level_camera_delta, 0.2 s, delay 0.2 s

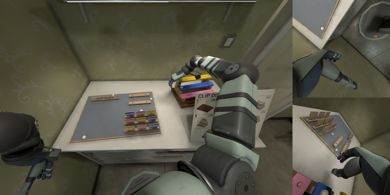R 203 458 536, 0 100 0, -100 0 -6, 30, tips 13 18 105, 20 61 106, 5 61 105, -8 34 55. L -317 379 2, -9 55 -83, 27 -79 -55, 81, tips 13 10 103, 18 -89 104, 3 -90 105, -11 -90 102. Base. Head -26 47. Camera 606, 0 73 68, 100 0 0

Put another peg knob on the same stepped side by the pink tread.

R416529456500477501501t500500500i500500500m500501501r500500500 L500500500 B500500500
